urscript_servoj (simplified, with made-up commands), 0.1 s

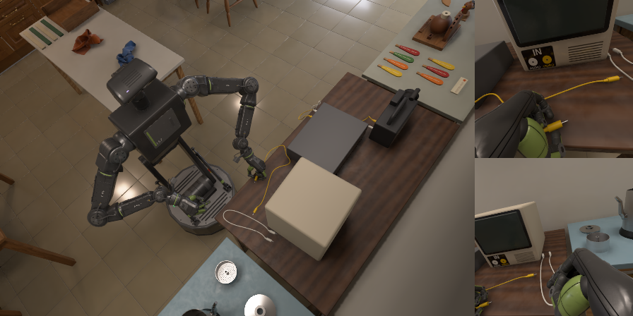R joints 10 52 -48 134 -5 -44 109, 393 -83 151, 27 72 -64, 96 -24 13, 0, tips 21 44 80, 17 48 124, 6 44 75, -10 41 66, -22 39 60. L joints 43 56 -88 111 1 -50 122, 437 199 0, 16 -39 -91, -92 -39 0, 11, tips 18 -28 107, 18 -66 108, 7 -44 74, -10 -40 66, -21 -39 59. Torso joints 466. Base. Camera 985 -235 1501, -42 27 -87, 72 68 -14
right: servoj([0.1697, 0.9120, -0.8462, 2.3330, -0.0944, -0.7611, 1.9043])
right: rq_move(255)
right: set_thumb([0.021, 0.044, 0.080])
right: set_index([0.017, 0.048, 0.124])
right: set_middle([0.006, 0.044, 0.075])
right: set_ring([-0.010, 0.041, 0.066])
right: set_little([-0.022, 0.039, 0.060])
left: servoj([0.7457, 0.9843, -1.5446, 1.9325, 0.0176, -0.8716, 2.1238])
left: rq_move(224)
left: set_thumb([0.018, -0.028, 0.107])
left: set_index([0.018, -0.066, 0.108])
left: set_middle([0.007, -0.044, 0.074])
left: set_ring([-0.010, -0.040, 0.066])
left: set_little([-0.021, -0.039, 0.059])
set_torso([0.466])
set_base([0.000, 0.000, 0.0000])

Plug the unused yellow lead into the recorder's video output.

right: set_little([-0.022, 0.038, 0.061])
left: servoj([0.7488, 0.9819, -1.5561, 1.9244, 0.0075, -0.8665, 2.1361])
left: rq_move(225)
left: set_ring([-0.010, -0.041, 0.065])
